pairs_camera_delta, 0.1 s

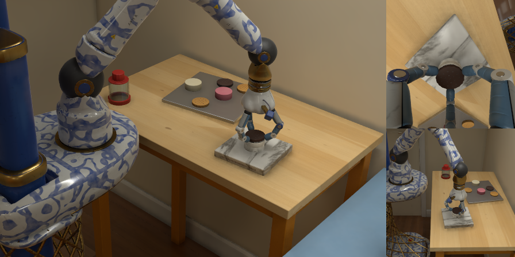R 169 20 1765, -3 86 52, -96 -17 22, 50, tips 0 -34 137, 29 16 137, -29 16 137. Base. Camera 983, 2 -86 -52

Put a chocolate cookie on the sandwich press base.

position x=+0 y=+3 z=+2 rotation rx=+0.1 ry=+0.1 rz=-0.1 grip=-15 thumb thumb_x=+0 thumb_y=+3 thumb_z=-1 index index_x=-3 index_y=-3 index_z=-1 middle middle_x=+4 middle_y=-2 middle_z=-2
